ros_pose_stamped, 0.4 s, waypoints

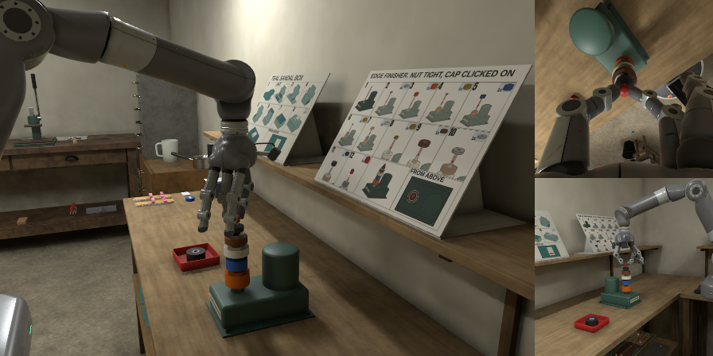R 582 175 256, 0 0 -100, -73 -68 0, 12, tips 0 -18 175, 30 95 177, 0 17 177, -30 94 176. Camera 264 -660 543, 42 88 -23, 90 -43 0
pose: {position: {x: 0.5818, y: 0.1746, z: 0.2563}, orientation: {x: 0.917, y: -0.400, z: -0.002, w: 0.000}}
gripper: {position: 0.0122}
thumb: {thumb_x: 0.0000, thumb_y: -0.0183, thumb_z: 0.1753}
index: {index_x: 0.0303, index_y: 0.0948, index_z: 0.1766}
middle: {middle_x: 0.0000, middle_y: 0.0172, middle_z: 0.1773}
ring: {ring_x: -0.0303, ring_y: 0.0943, ring_z: 0.1762}

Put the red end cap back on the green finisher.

pose: {position: {x: 0.5815, y: 0.1741, z: 0.2484}, orientation: {x: 0.917, y: -0.400, z: -0.001, w: 0.000}}
gripper: {position: 0.0002}
thumb: {thumb_x: 0.0000, thumb_y: -0.0013, thumb_z: 0.1683}
index: {index_x: 0.0303, index_y: 0.0948, index_z: 0.1756}
middle: {middle_x: 0.0000, middle_y: -0.0093, middle_z: 0.1658}
ring: {ring_x: -0.0303, ring_y: 0.0944, ring_z: 0.1761}
